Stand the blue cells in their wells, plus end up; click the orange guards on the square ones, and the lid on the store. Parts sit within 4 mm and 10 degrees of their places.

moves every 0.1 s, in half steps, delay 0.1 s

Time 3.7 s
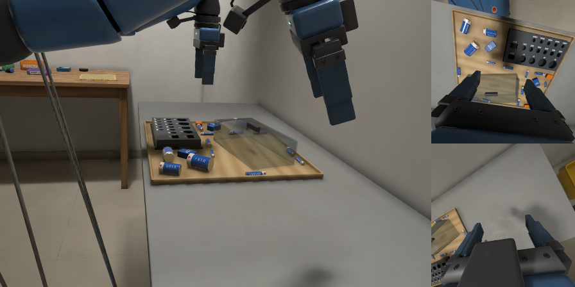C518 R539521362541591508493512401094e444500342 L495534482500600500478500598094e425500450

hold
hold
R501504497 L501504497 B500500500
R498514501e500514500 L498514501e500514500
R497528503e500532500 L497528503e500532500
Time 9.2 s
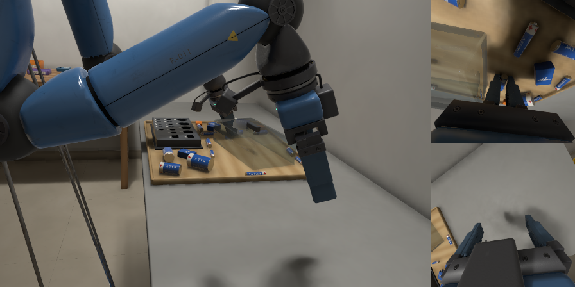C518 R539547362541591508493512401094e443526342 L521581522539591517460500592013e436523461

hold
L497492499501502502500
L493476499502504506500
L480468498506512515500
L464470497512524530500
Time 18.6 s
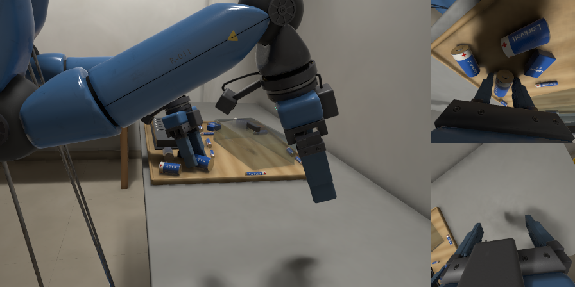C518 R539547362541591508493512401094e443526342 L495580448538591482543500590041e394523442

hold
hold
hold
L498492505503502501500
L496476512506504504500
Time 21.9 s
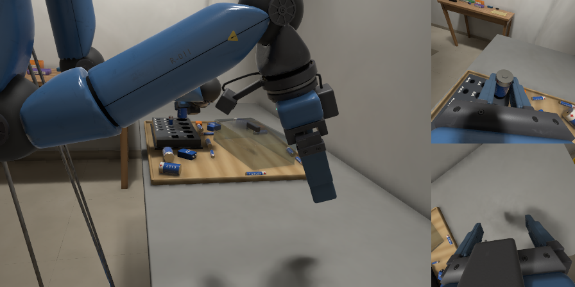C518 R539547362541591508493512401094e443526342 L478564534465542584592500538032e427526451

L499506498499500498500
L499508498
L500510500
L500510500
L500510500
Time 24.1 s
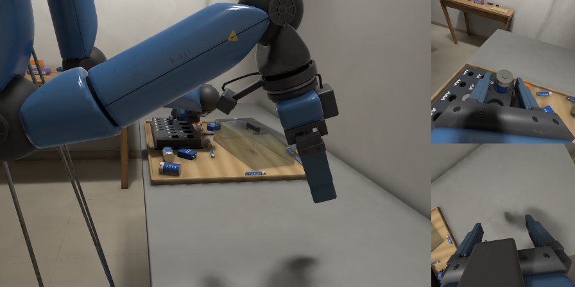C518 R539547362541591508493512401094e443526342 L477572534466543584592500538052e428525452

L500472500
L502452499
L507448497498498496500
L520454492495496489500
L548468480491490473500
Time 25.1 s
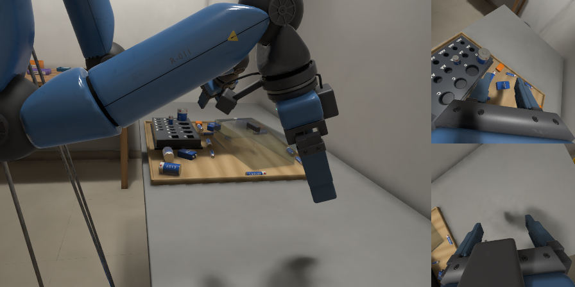C518 R539547362541591508493512401094e443526342 L502557523475568569577471557052e440523455

L601486430471470462500
L601486424471470467500
L596488419473468470500
L592490414471464473500
L586492410471462477500
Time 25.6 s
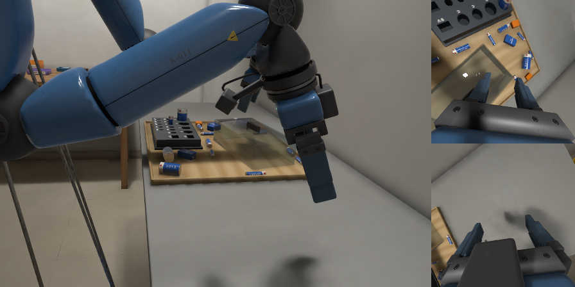C518 R539547362541591508493512401094e443526342 L530553502485589543545468583052e460515458

L583498407470458480500
L578510407471456482500
L574522411474458485500
L563536422477462486500
L550544438479468487500
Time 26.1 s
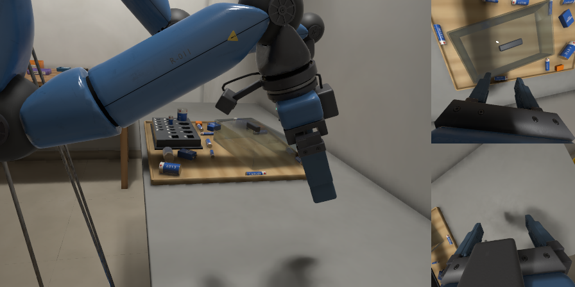C518 R539547362541591508493512401094e443526342 L552556477490599514504487599052e478503457

L533540460487476490500
L519530477492486492500
L512524487495492493500
L509522490496494495500
L510522492496494495500
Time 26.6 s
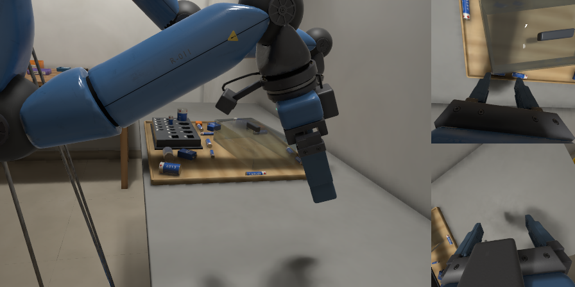C518 R539547362541591508493512401094e443526342 L559565469496600503487496599052e483499456

L508522492497494497500
L506522493497496497500
L506524493498498496500
L505530496498498496500
L504530498
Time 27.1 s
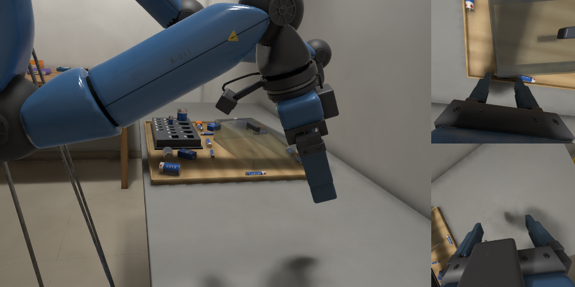C518 R539547362541591508493512401094e443526342 L561570467499600500483499599052e484498456

L500518500
hold
hold
hold
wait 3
L500508500
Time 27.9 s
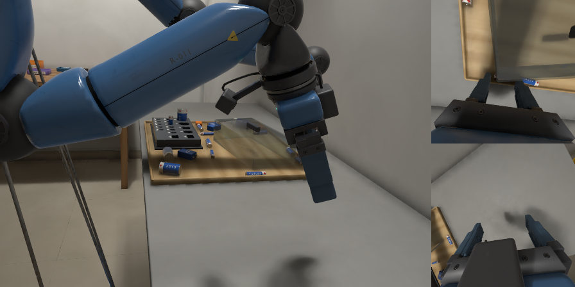C518 R539547362541591508493512401094e443526342 L562575467500600500482500598052e485497456

L500518500
L500522500
L500522500
L500520500
L500518500
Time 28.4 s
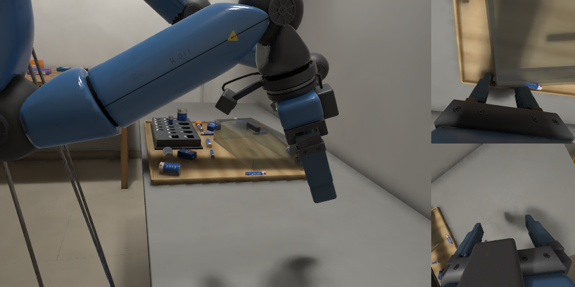C518 R539547362541591508493512401094e443526342 L562579467500600500482500598052e487494456

L500510500
L500506500
hold
hold
hold
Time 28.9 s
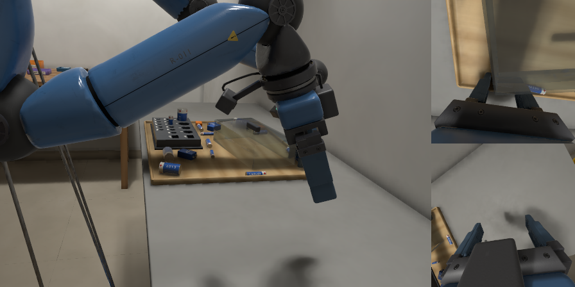C518 R539547362541591508493512401094e443526342 L562582467500600500482500598052e489491457

hold
L500500500500500500460
L500500500500500500460
L500498500500500500460
hold
L497500499500500500460
L500500500500500500490
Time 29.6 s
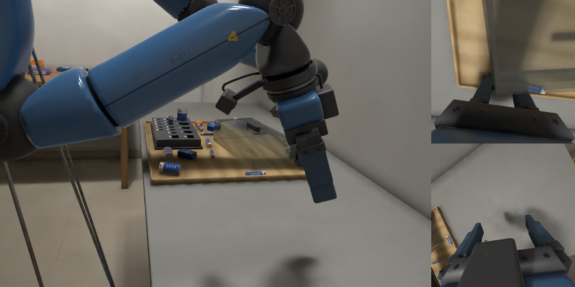C518 R539547362541591508493512401094e443526342 L562582467500600500482500598043e489491457

L500494500501500497490
L500482500501498497490
L501474513502498499500
L508468536505498496500
L506470562505498496500
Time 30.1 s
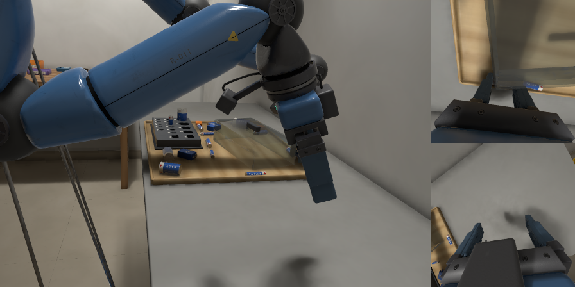C518 R539547362541591508493512401094e443526342 L562579468501600501482499598043e486495457

L495474587500496500500
L480488599496496502500
L460508603493500505500
L451522592495502504500
L457528574500504500500
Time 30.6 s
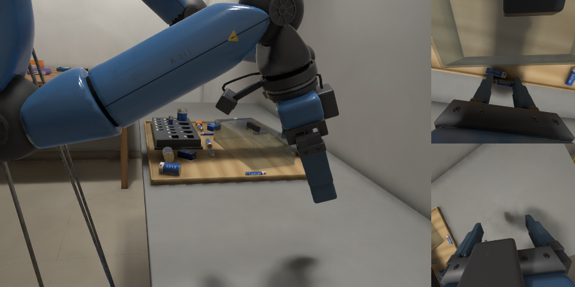C518 R539547362541591508493512401094e443526342 L560574488502600501479500598043e484495468

L470530549
L486526523503502501500
L496516506
L500508500502500499500
hold
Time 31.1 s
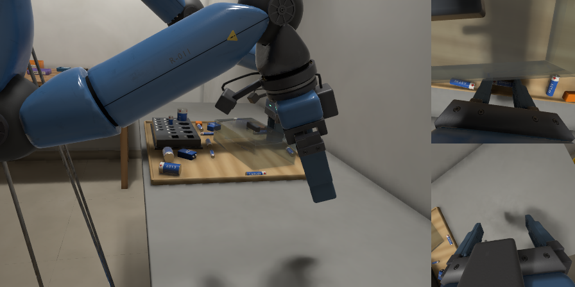C518 R539547362541591508493512401094e443526342 L551582502500600500482500598043e482494474

hold
L500498500500500500510
L500498500500500500509
hold
hold
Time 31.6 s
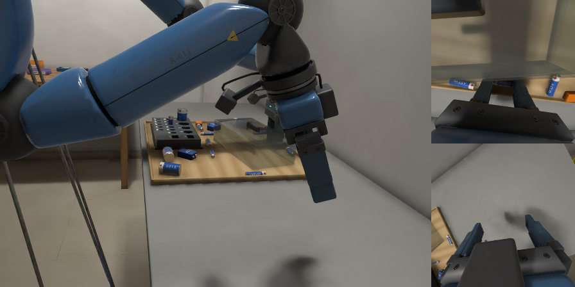C518 R539547362541591508493512401094e443526342 L551582502501600500482500598043e482495473

hold
L500496500
L500494500
L499490498
L499488498
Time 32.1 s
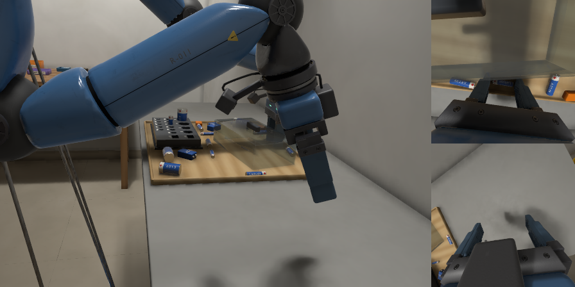C518 R539547362541591508493512401094e443526342 L551582502501600500482500598052e482495473

L500490500
L500494500
L498496501
hold
hold
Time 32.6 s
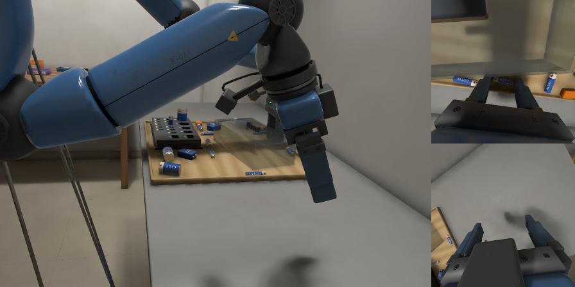C518 R539547362541591508493512401094e443526342 L551579502501600501482500598052e480497473

hold
L506492500501486497466
L512486497501470493500
L514480497503454492500
L511478495503444492500
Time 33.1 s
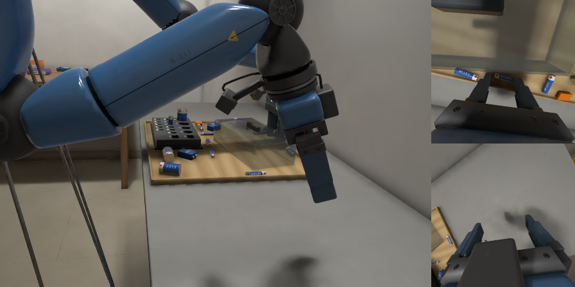C518 R539547362541591508493512401094e443526342 L553578502504600502467500594052e479498472

L508480494504438494500
L504484494503434497500
L502486495503434497500
L498490496504434498500
L498492494504434498500
